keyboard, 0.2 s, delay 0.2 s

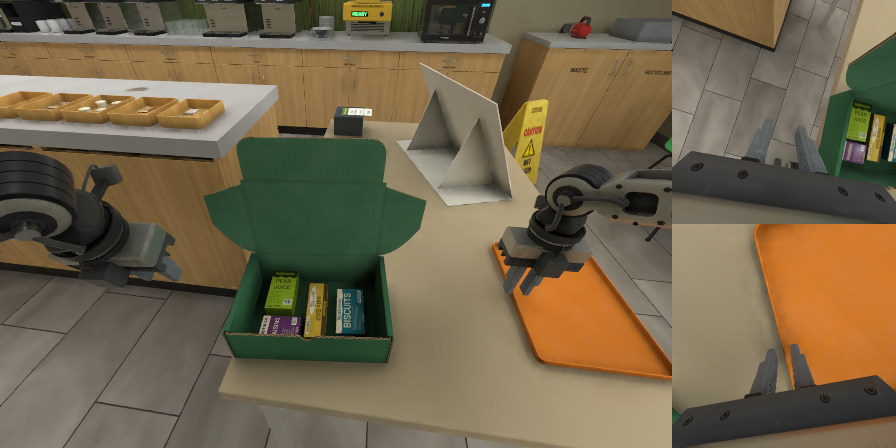R 333 426 331, 0 100 0, 99 0 -13, 19. L -267 336 287, 2 93 38, 100 0 -3, 32. Base. Head 0 40. Camera 1240, 0 64 77, 100 0 0

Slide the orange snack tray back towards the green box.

-
